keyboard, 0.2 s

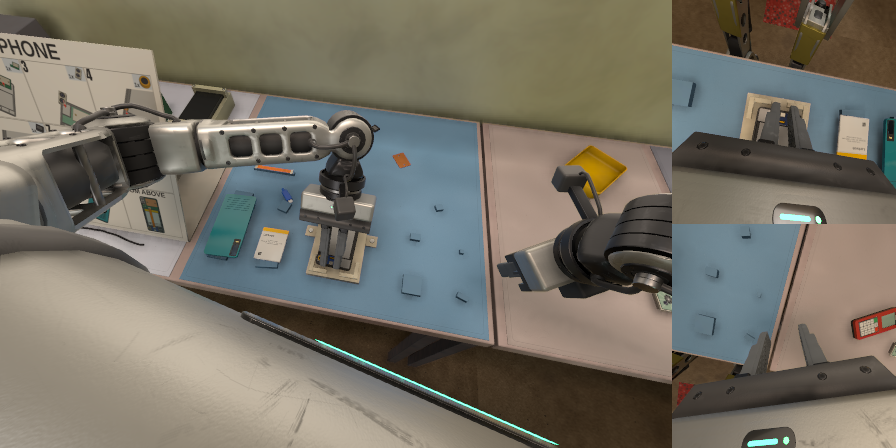R 275 409 168, 6 95 30, 94 -15 29, 40. L -9 470 202, -12 83 -55, -97 1 23, 12. Base. Head 22 60. Camera 502, 0 87 50, 100 0 0

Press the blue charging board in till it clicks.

L> r2
